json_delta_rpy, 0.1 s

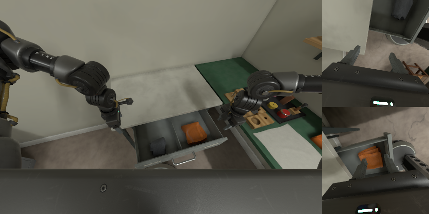R 394 -351 872, 0 1 -100, -97 -25 0, 50. L 370 210 923, 0 0 -100, -96 -27 0, 84. Base. Head 0 55. Camera 120 0 1423, 58 0 -82, 0 -100 0

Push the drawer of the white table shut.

{"left": {"position": {"x": -0.8, "y": 0.3, "z": -0.5}}}
